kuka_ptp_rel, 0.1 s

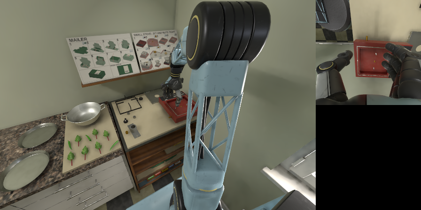R joints 24 13 -1 105 0 61 -25, 590 -242 219, 0 0 -100, 100 0 0, 90, tips 0 -58 176, 30 55 178, 0 55 178, -30 55 178. Torso joints 471. Camera 17 163 724, 70 -35 -63, -45 -89 0

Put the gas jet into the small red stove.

PTP_REL {A1 -1.52, A2 -0.55, A3 1.04, A4 1.35, A5 -0.10, A6 -0.65, A7 0.56}
GRIP(77.1)
SET_thumb({thumb_x 0.0, thumb_y 3.9, thumb_z 0.0})
SET_index({index_x 0.0, index_y -4.1, index_z 0.0})
SET_middle({middle_x 0.0, middle_y -4.1, middle_z 0.0})
SET_ring({ring_x 0.0, ring_y -4.0, ring_z 0.0})
